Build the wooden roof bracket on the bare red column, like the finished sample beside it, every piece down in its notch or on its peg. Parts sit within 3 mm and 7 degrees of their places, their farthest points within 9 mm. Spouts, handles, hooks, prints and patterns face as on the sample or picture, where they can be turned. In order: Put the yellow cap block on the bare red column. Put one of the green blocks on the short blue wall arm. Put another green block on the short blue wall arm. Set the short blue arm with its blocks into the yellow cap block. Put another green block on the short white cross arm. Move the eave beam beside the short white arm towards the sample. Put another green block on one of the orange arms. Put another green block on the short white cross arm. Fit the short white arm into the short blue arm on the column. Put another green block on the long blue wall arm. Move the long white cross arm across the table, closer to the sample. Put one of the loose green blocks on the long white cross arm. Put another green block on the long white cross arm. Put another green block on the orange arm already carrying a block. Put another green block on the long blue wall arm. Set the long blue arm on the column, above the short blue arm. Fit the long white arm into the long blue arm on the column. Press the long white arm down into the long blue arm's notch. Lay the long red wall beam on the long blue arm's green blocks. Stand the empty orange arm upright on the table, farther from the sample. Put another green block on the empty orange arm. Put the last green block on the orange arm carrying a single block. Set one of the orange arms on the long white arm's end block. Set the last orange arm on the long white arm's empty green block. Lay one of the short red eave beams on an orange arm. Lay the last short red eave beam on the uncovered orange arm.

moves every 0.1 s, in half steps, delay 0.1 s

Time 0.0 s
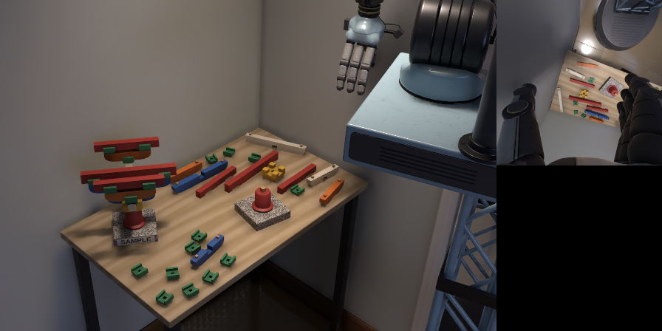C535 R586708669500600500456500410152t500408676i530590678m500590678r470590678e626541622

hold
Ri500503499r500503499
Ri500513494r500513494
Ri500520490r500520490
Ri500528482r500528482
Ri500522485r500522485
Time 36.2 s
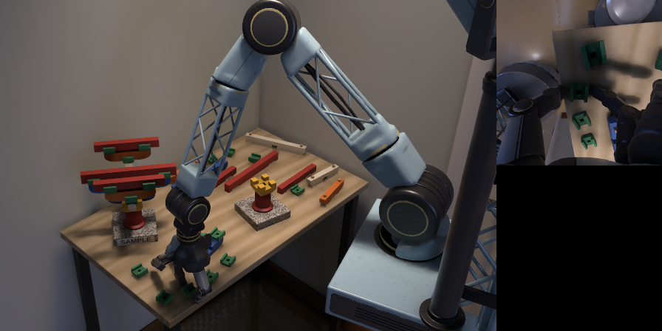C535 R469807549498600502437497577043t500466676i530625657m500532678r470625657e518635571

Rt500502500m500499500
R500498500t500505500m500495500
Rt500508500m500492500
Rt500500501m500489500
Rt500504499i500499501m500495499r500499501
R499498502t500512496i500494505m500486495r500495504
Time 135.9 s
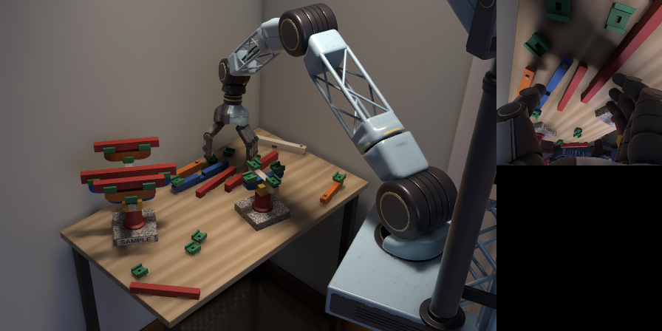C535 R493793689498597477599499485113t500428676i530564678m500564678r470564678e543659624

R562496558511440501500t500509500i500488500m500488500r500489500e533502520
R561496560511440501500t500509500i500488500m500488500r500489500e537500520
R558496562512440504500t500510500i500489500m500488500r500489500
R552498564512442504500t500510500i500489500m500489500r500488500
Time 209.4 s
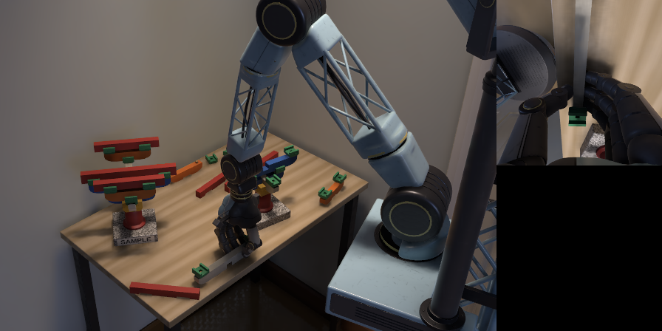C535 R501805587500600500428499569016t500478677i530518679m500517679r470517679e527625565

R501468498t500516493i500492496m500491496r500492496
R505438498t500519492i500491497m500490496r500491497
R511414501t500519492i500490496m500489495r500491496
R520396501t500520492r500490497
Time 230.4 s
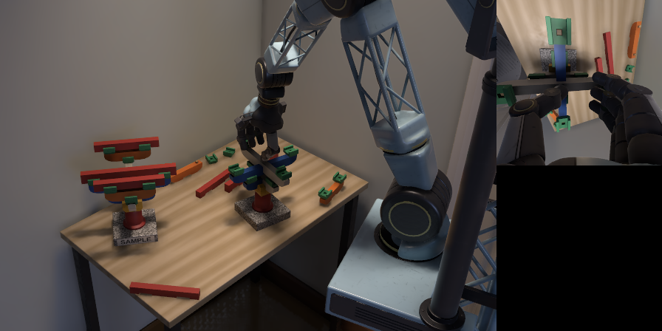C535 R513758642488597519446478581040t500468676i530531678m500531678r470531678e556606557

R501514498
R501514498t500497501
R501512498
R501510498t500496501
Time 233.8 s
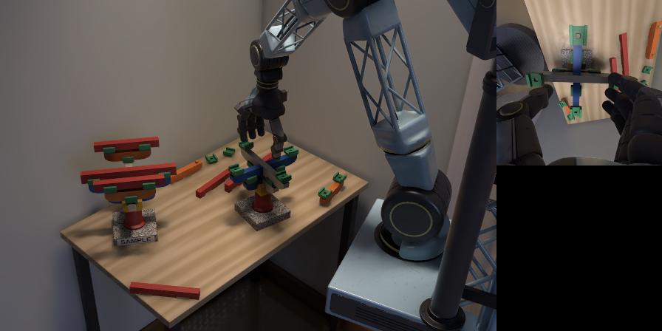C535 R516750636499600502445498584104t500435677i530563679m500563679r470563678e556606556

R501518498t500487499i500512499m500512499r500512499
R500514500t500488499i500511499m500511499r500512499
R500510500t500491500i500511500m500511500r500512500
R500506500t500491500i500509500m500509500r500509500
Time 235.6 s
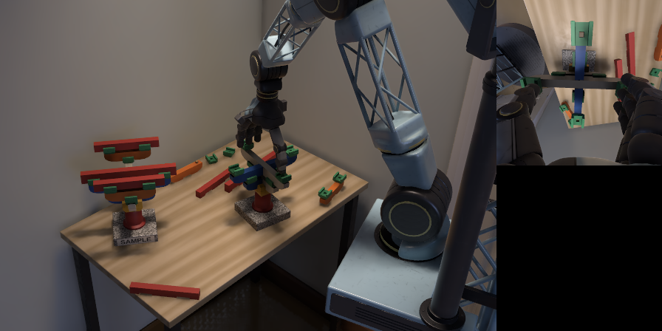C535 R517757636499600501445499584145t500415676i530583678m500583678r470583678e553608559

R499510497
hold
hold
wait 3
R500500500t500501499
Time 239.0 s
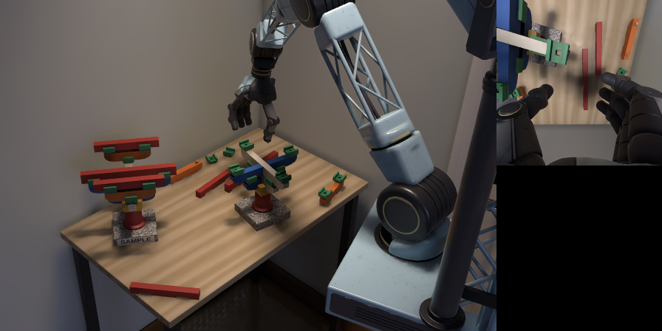C535 R508764679488599495426495567079t500442676i530544678m500544678r470543678e543629594

R492598537500492504500t500510500i500488500m500488500r500488500e481562562
R496600520t500511500i500488500m500488500r500488500e480558551
R498590508t500512500i500494500m500490500r500495500e484548539
R499576502t500512500i500495500m500495500r500495500e489538530
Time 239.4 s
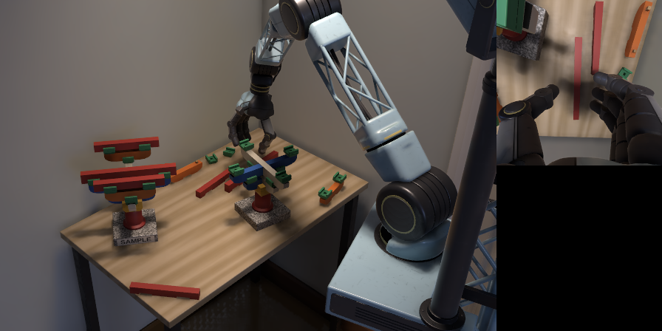C535 R507784686486599493423494563053t500453676i530530678m500530678r470529678e539642606

R500556500t500512500i500496500m500496500r500497500e492526523
R498538499t500512500m500498500e494518515
R501522498t500501500i500499500r500499500e498510508
R500512500t500505498i500496499m500496499r500496499e498506504
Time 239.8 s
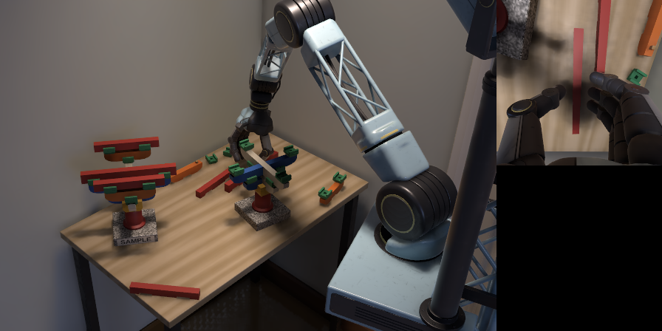C535 R506795686486599494423493564035t500467676i530526678m500525678r470526678e537646610

R500504500t500502500i500499500m500499500r500499500e499502502
Rt500505500m500501500
Ri500501500m500502500
Rt500501500m500501500
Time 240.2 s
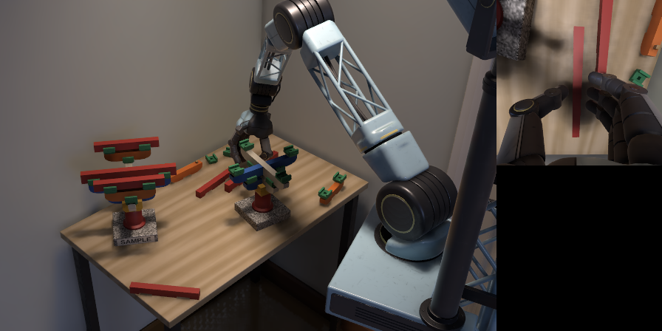C535 R506796686486599494423493564032t500469676i530524678m500524678r470524678e537647610

Rt500505498i500498499m500497499r500497499
Rt500501500i500501500m500500501r500501500
Rt500501500i500499500m500499500r500499500
Rt500504500i500498500m500499500r500499500
R500502500t500507498i500496499m500496498r500497499
R501512498t500500501i500501501m500501500r500502501
R503522499i500503501r500502501
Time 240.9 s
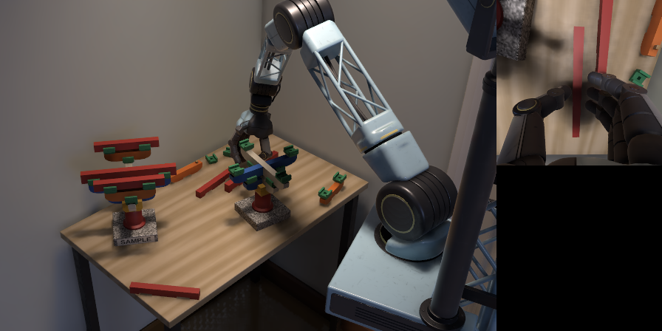C535 R506797686486599494423493564023t500476674i530522677m500522677r470522677e537647611

R503530499i500503501
R500534500r500501500
R500528500
R500518500
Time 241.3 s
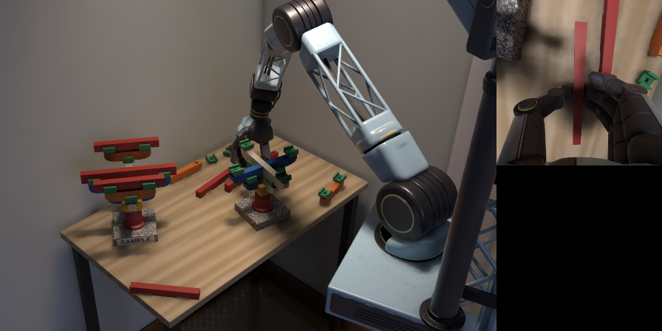C535 R507803686486599494423493564028t500473676i530525678m500525678r470525678e536651613

R500508500
R500504500
hold
hold
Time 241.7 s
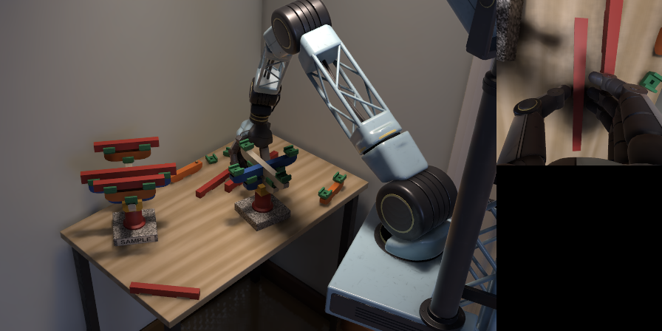C535 R507805686486599494423493564028t500473676i530525678m500525678r470525678e536652614

Rt500502500i500498500m500499500r500498500
R500502500t500506500i500494500m500495500r500495500
Rt500509500i500491500m500492500r500491500
Ri500495500m500489500r500490500
Ri500494500m500495500r500495500
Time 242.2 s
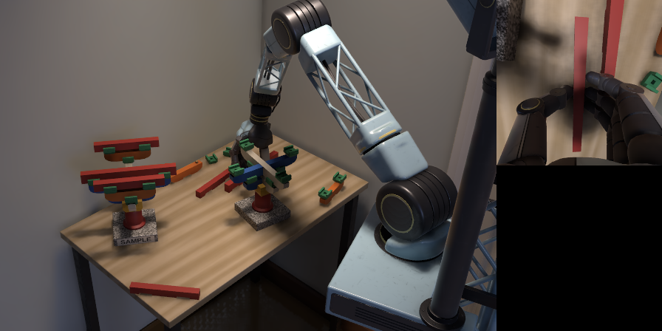C535 R507805686486599494423493564016t500479676i530518679m500518678r470518679e536652614

R500496500t500502499i500498499m500500499r500499499
R500484500t500510496i500495498m500497498r500496498
R500464500t500518493i500492497m500493497r500492497
R496430498t500521490i500490496m500490496r500489496
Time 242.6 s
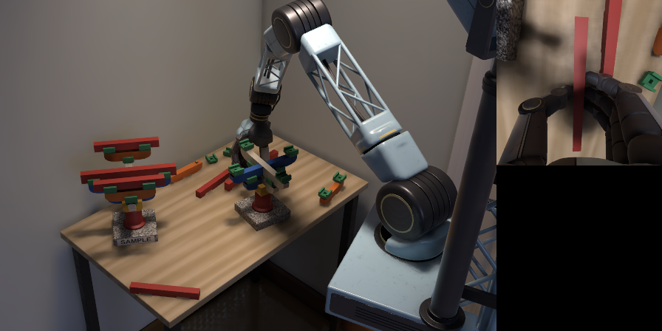C535 R507802686486599494423493564015t500480676i530517678m500518678r470518678e537649613

R492400494t500521490i500489496m500489496r500488495e507448456
R487380491t500521491i500488496e509438444
R482372483r500487495e512436439
R478372473500502500500t500521491e515434433
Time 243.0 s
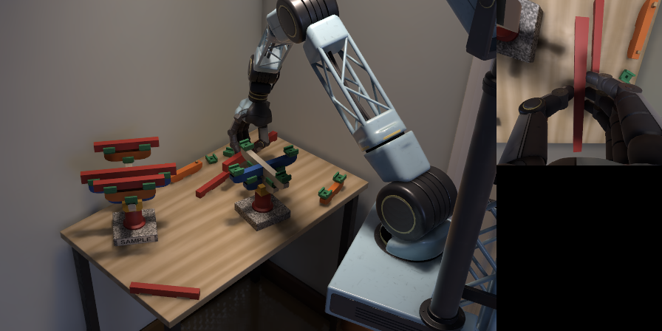C535 R504778684486599494423492564014t500481676i530517678m500518678r470518678e540637602

R476376460500504500500m500488496e516434427
R477384440499508502500e520434420
R482398423498512499500
R491418402500516500500
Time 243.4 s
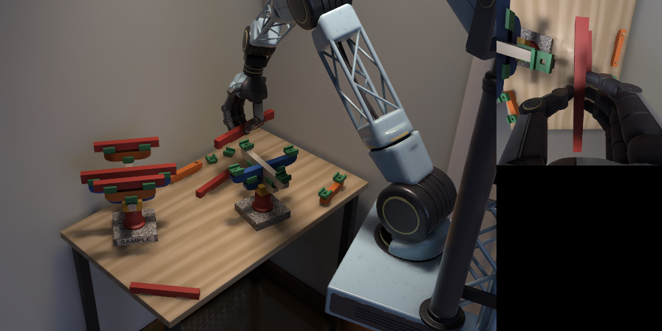C535 R500754672485599495427492568013t500481676i530517678m500518678r470518678e544622584

R500440385500520500500
R520468377500522500500
R533492377500522500500
R548514392500520500500
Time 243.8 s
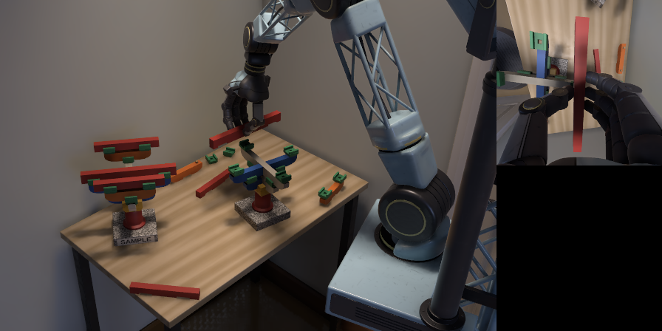C535 R503746647483599499439490579013t500481676i530517678m500518678r470518678e555608564

R556524414500516500500
R549530447498510499500
R535528476498506499500
R519522494
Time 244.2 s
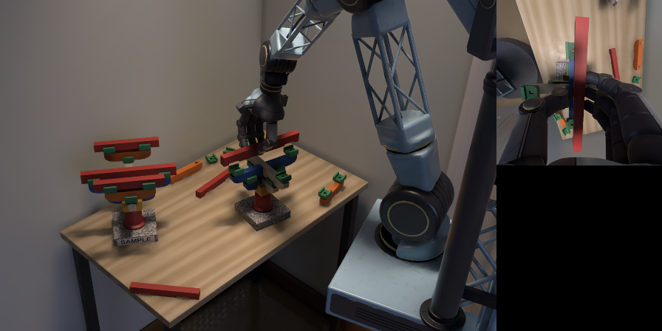C535 R513751634483599501446490584013t500481676i530517678m500518678r470518678e563604558

R507512499
R501506498
hold
hold
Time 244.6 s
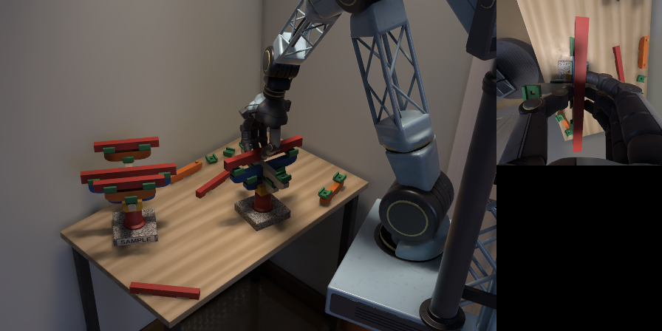C535 R514753634483599501446490584013t500481676i530517678m500518678r470518678e562605558

hold
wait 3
R502504501502498501500
R502508501
R502508501
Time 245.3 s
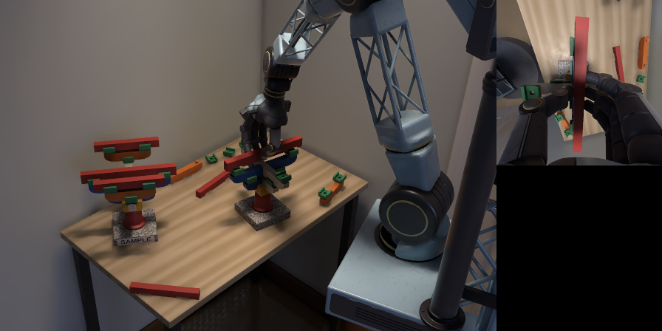C535 R514754634483598501446490583013t500481676i530517678m500518678r470518678e562605559

R500506500502500501500
R500504500
R502504501
R502506501
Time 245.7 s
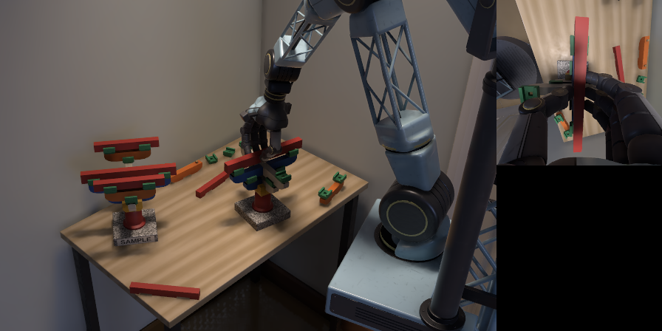C535 R514755634482598502446489583013t500481676i530517678m500518678r470518678e561605559

R500506500
R500506500
R500506500
hold
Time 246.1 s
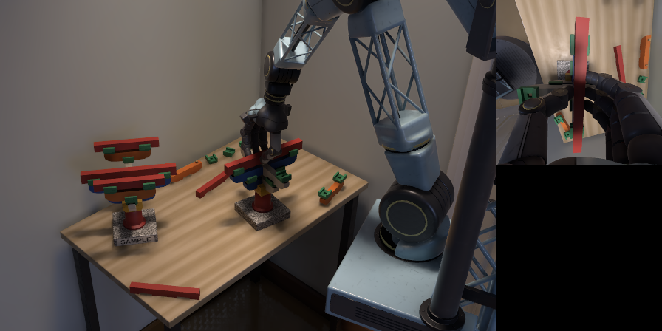C535 R514757634482598502446489583013t500481676i530517678m500518678r470518678e561605560

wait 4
R500500500
R501502498501500498500
R499502497
R499502497
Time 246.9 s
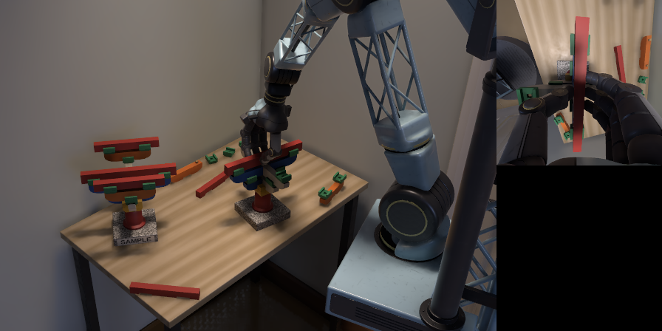C535 R514757634483598502446489583013t500481676i530517678m500518678r470518678e560605560

hold
R501502498
Rt500520492i500487495m500489496r500488496
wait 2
Rt500510496i500493498m500494498r500494498
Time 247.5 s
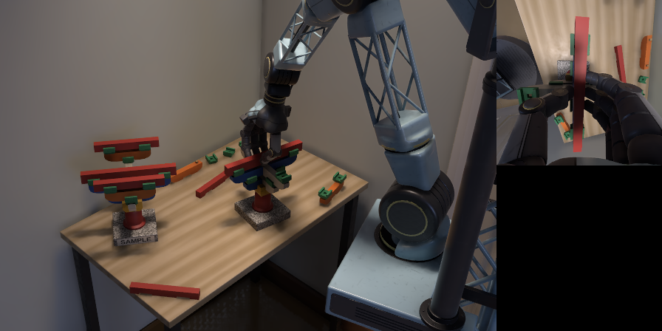C535 R514757634483598502446489583015t500480676i530518679m500518678r470519678e560605560

Rt500501500i500500501m500499500r500499500
Rt500499500i500501500m500501500r500501500
Ri500501500
Rt500499500m500501500r500501500
R500498500i500501500m500501500
R500484500t500495499i500505499m500505499r500505499
R500468504t500491499i500509499m500509499r500508499
